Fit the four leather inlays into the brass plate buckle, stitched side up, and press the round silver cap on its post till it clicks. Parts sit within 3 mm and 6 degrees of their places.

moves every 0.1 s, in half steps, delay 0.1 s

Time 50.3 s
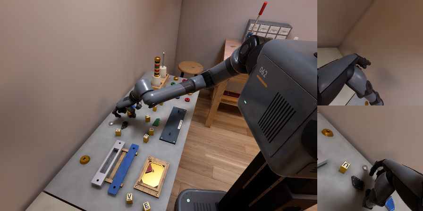C540 R461653404500600500402500519025t517518608i527575609m506544574r487540567e571605428 L470557255460516590588481543096t517513622i529394623m506393625r482393621e592581205

R499520486
R498524484
R497524488
R498522492
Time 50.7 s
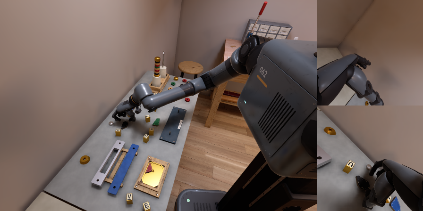C540 R461658401500600500402500519025t517518608i527575609m506544574r487540567e571607426 L470557255460516590588481543096t517513622i529394623m506393625r482393621e592581205

R501522494
R501522496
R500518498
R500514500
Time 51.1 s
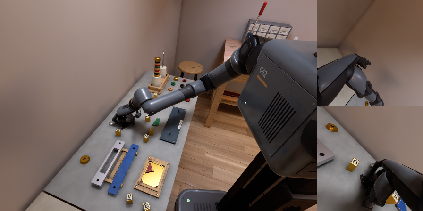C540 R460663400500600500402500519025t517518608i527575609m506544574r487540567e570608424 L470557255460516590588481543096t517513622i529394623m506393625r482393621e592581205

R500508500
R500506502
hold
hold
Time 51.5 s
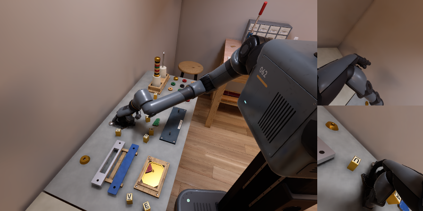C540 R460665400500600500402500519025t517518608i527575609m506544574r487540567e570609423 L470557255460516590588481543096t517513622i529394623m506393625r482393621e592581205

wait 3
R502502502t500505500i499495500
R504500501
hold
R500500500t500503500i499495500
Ri499495500
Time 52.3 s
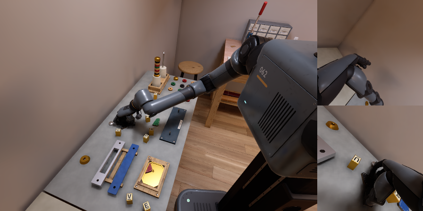C540 R461665400500600500402500519018t517522608i526570609m506544574r487540567e571609423 L470557255460516590588481543096t517513622i529394623m506393625r482393621e592581205

hold
Rt500498500i500499500
Rt501500499i500499499m500500499r500500498
Rm500500497r500500497
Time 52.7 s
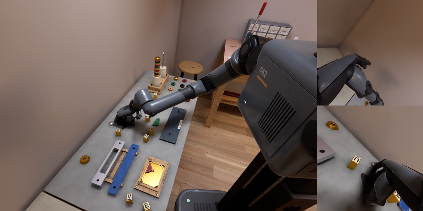C540 R461665400500600500402500519016t517523608i526567609m506544574r487540567e571609423 L470557255460516590588481543096t517513622i529394623m506393625r482393621e592581205

Rt501503499i500498499
R500500500m500500497r500500497
Rm500500497r500501498
Rt500502500i500497500r500501498
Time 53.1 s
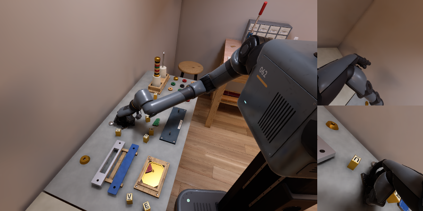C540 R461665400500600500402500519015t518524607i526567609m506544571r487540563e571609423 L470557255460516590588481543096t517513622i529394623m506393625r482393621e592581205

hold
hold
R500498500
R500496500
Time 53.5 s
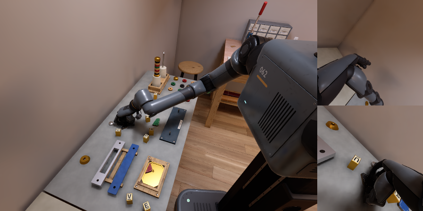C540 R461665400500600500402500519015t517524608i526566609m506544569r487541562e571609423 L470557255460516590588481543096t517513622i529394623m506393625r482393621e592581205

R502490500
R502484498
R502476498
R503468497e499490513
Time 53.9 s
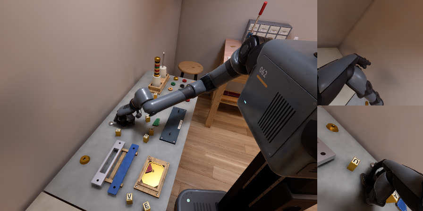C540 R461662400500600500402500519015t517524608i526566609m506544569r487541562e571609424 L470557255460516590588481543096t517513622i529394623m506393625r482393621e592581205

R505456493500496500500e500486518
R508450488500488500500
R514458480500468500500
R519474475500448498500
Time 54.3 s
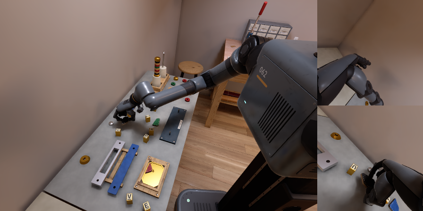C540 R462652398500600500401500511015t517524608i526566609m506544569r487541562e571606427 L470557255460516590588481543096t517513622i529394623m506393625r482393621e592581205

R521488473500438498500
R520498471498434498500
R522502470498432498500
R522502470498432498500
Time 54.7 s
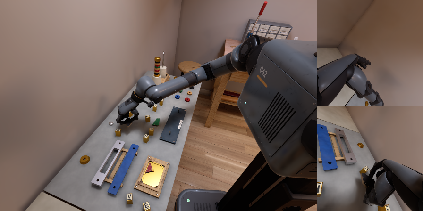C540 R467650391500600500406500465015t517524608i526566609m506544569r487541562e572598436 L470557255460516590589481543096t517513622i529394623m506393625r482393621e592581205

R522500470498432498500
R522500470498432498500
R520500471498432498500
R520500471498432498500
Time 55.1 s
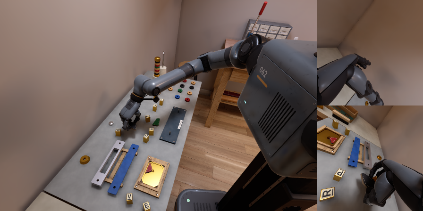C540 R472650384500600500436500423015t517524608i526566609m506544569r487541562e567589441 L470557255460516590588481543096t517513622i529394623m506393625r482393621e592581205

R520500471498432498500
R520500471500432498500
R520498471500432498500
R520498469500432498500t499501499
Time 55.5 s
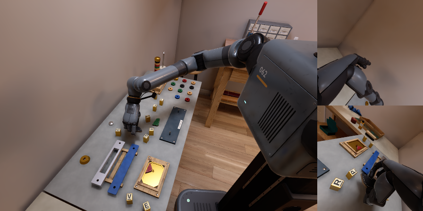C540 R476650378499600500483500402015t517524608i526566609m506544569r487541562e558586439 L470557255460516590588481543096t517513622i529394623m506393625r482393621e592581205

R520498471500434498500
R520500471500434498500
R518500471500432498500
R518500471500434498500
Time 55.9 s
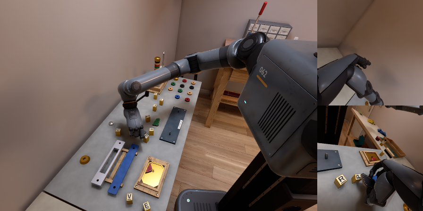C540 R481650371500600500534500406014t516524608i526566609m506544569r487541562e548587433 L470557255460516590588481543096t517513622i529394623m506393625r482393621e592581205

R520498471500434498500
R520498471500434498500
R520498471500432498500
R520498469500432500500
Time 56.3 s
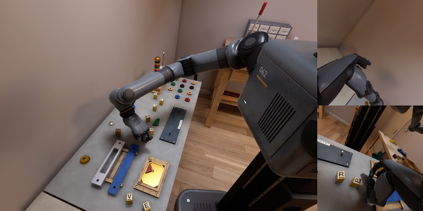C540 R486650364500600500576500435014t516524608i526566609m506544569r487541562e539587424 L470557255460516590588481543096t517513622i529394623m506393625r482393621e592581205

R518498469500434500500
R520500469500434498500e461480464
R520500471500436498500e458468466
R520498471500434500500e458458468
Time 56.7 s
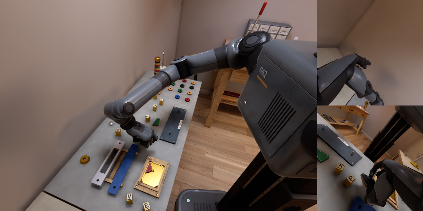C540 R490650357500600500598500482014t516524608i526566609m506544569r487541562e531585416 L470557255460516590588481543096t517513622i529394623m506393625r482393621e592581205

R520498471500434500500e455450465
R520500471500434498500e459448462
R520500471500434498500e464452459
R518498471500434500500e470462456
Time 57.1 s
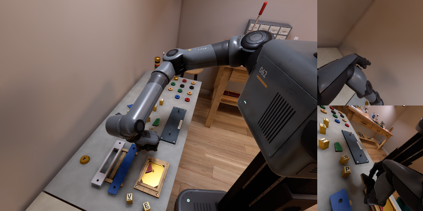C540 R495650351500600500595500533014t516524608i526566609m506544569r487541562e521575408 L470557255460516590588481543096t517513622i529394623m506393625r482393621e592581205

R520498471500434500500e474464457
R520500471500436500500e478468458
R520500471500438498500e485480460
R520502469500444498500e487480460
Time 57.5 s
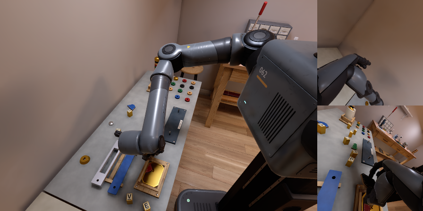C540 R499650344500600500567500575014t516524608i526566609m506544569r487541562e515567398 L470557255460516590588481543096t517513622i529394623m506393625r482393621e592581205

R522512469500458500500e488482456
R522522469500470502500e492494457
R519524473500484500500
R512518481500496500500
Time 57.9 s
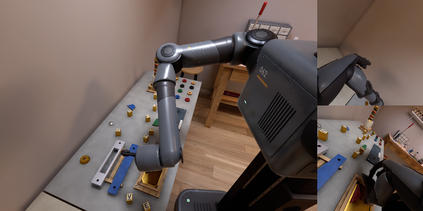C540 R504653337500600500541500591014t516524608i526566609m506544569r487541562e513563389 L470557255460516590588481543096t517513622i529394623m506393625r482393621e592581205

R508512490
R503506495
R502502498t502501500i500497498
hold
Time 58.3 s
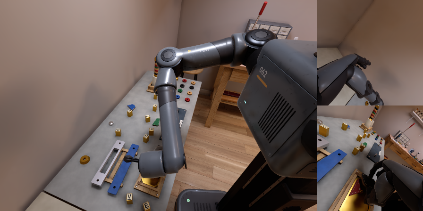C540 R506656335500600500541500591014t516524608i526566609m506544569r487541562e513566386 L470557255460516590588481543096t517513622i529394623m506393625r482393621e592581205

hold
R500500500
hold
hold
R502504500498500500500
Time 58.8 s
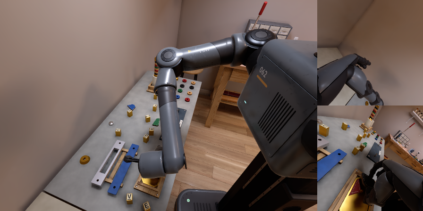C540 R506656335500600500541500591015t518524608i526566608m506544569r487541562e513566386 L470557255460516590588481543096t517513622i529394623m506393625r482393621e592581205

R505506497496500501500
R505508497497500503500
R503508495497500503500
R503510495t499501499
